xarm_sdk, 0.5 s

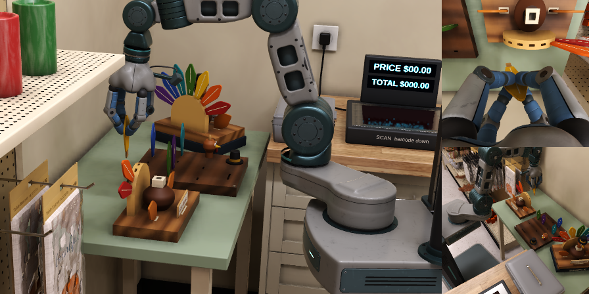R 561 -210 202, 12 -3 -99, 85 53 9, 5, tips 0 -12 156, 12 0 157, 0 12 157, -12 0 156. Camera 461 1396 721, -7 -94 -33, -100 6 4
arm.set_servo_cartesian([561.2, -209.7, 201.8, 174.8, 5.2, 121.4])
arm.set_gripper_position(27)
arm.move_thumb(0.0, -12.0, 156.1)
arm.move_index(11.8, 0.0, 156.7)
arm.move_middle(0.0, 12.2, 157.0)
arm.move_ring(-12.3, 0.0, 156.4)

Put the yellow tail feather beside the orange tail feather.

arm.set_servo_cartesian([547.5, -114.2, 211.8, 184.5, 9.2, 121.9])
arm.set_gripper_position(0)
arm.move_thumb(0.0, 0.0, 149.8)
arm.move_index(-9.3, 0.0, 144.1)
arm.move_middle(0.0, -9.8, 143.1)
arm.move_ring(6.7, 0.0, 144.3)
